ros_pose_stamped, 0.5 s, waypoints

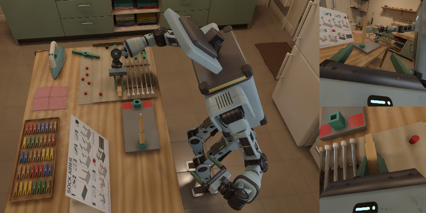R 576 -283 25, -1 71 -71, 100 1 0, 26. L 214 422 185, 56 -83 -1, -83 -56 0, 110. Base. Camera 513 1070 1384, -10 -65 -76, -99 13 2
right_pose: {position: {x: 0.5761, y: -0.2834, z: 0.0252}, orientation: {x: -0.649, y: -0.658, z: -0.268, w: 0.272}}
right_gripper: {position: 0.0256}
left_pose: {position: {x: 0.2144, y: 0.4221, z: 0.1854}, orientation: {x: 0.626, y: -0.334, z: 0.623, w: 0.331}}
left_gripper: {position: 0.1100}
base: {forward: 0.0000, left: 0.0000, turn_left: 0.000}

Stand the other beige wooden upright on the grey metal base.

right_pose: {position: {x: 0.5674, y: -0.2596, z: 0.0944}, orientation: {x: -0.604, y: -0.728, z: -0.250, w: 0.208}}
right_gripper: {position: 0.0000}
base: {forward: 0.0000, left: -0.0002, turn_left: 0.000}
